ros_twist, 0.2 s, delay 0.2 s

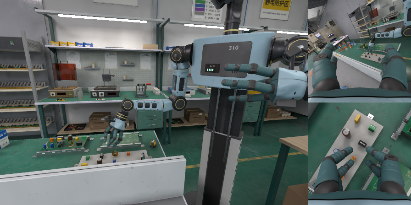R 426 -438 91, 50 -8 -86, -14 -99 1, 28, tips 19 -22 131, 19 22 131, -19 22 131, -19 -22 131. L 404 101 452, 6 -100 -7, -90 -2 -43, 112, tips 19 66 131, 19 -66 131, -19 -66 131, -19 66 131. Base. Camera 826 175 500, -76 -60 -25, -62 78 2

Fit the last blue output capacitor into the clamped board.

right_twist: {linear: {x: 0.063, y: 0.113, z: -0.038}, angular: {x: 0.01, y: -0.04, z: 0.64}}
right_gripper: {position: 0.028}
right_thumb: {thumb_x: 0.000, thumb_y: 0.000, thumb_z: 0.000}
right_index: {index_x: 0.000, index_y: 0.000, index_z: 0.000}
right_middle: {middle_x: 0.000, middle_y: 0.000, middle_z: 0.000}
right_ring: {ring_x: 0.000, ring_y: 0.000, ring_z: 0.000}
left_twist: {linear: {x: 0.000, y: 0.000, z: 0.000}, angular: {x: 0.00, y: 0.00, z: 0.00}}
left_gripper: {position: 0.112}
left_thumb: {thumb_x: 0.000, thumb_y: 0.000, thumb_z: 0.000}
left_index: {index_x: 0.000, index_y: 0.000, index_z: 0.000}
left_middle: {middle_x: 0.000, middle_y: 0.000, middle_z: 0.000}
left_ring: {ring_x: 0.000, ring_y: 0.000, ring_z: 0.000}
cmd_vel: {linear: {x: 0.000, y: 0.000}, angular: {z: 0.00}}
